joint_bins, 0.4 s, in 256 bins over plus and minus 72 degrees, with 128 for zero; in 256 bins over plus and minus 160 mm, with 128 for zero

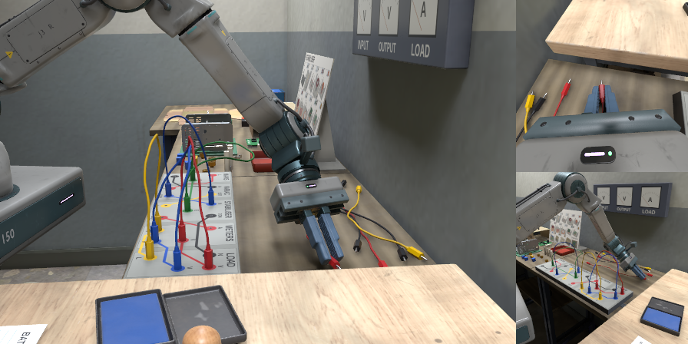R joints 0 53 9 91 -83 51 -49, 701 -82 31, 37 -66 -66, -87 -49 0, 10. Torso joints 537. Base. Camera 695 -800 354, -13 96 -26, 99 14 -1

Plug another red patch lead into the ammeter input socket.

157 105 156 142 168 119 74 1 128 128 128 128
